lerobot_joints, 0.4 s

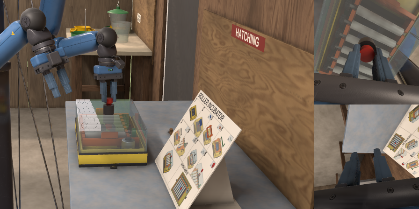R joints -11 -8 138 0 -104 29, 427 -148 303, 44 9 -89, 25 94 21, 29. L joints 1 -23 132 4 -101 151, 311 206 188, 12 -6 -99, -49 -87 0, 26. Torso joints 828. Base. Camera 1508 -1223 710, -54 79 -28, 82 58 5
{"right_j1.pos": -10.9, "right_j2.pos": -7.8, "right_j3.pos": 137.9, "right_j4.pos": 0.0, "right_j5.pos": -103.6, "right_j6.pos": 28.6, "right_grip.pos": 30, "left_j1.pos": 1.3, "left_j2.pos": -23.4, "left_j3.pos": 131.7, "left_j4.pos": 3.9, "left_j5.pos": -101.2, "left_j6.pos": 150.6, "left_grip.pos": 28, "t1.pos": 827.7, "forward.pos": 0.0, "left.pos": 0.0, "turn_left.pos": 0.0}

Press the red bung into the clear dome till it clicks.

{"right_j1.pos": -11.0, "right_j2.pos": -7.3, "right_j3.pos": 137.4, "right_j4.pos": 0.0, "right_j5.pos": -103.7, "right_j6.pos": 28.7, "right_grip.pos": 30, "left_j1.pos": 1.5, "left_j2.pos": -23.5, "left_j3.pos": 128.3, "left_j4.pos": 4.0, "left_j5.pos": -98.0, "left_j6.pos": 150.1, "left_grip.pos": 0, "t1.pos": 826.9, "forward.pos": 0.0, "left.pos": -0.1, "turn_left.pos": 0.0}
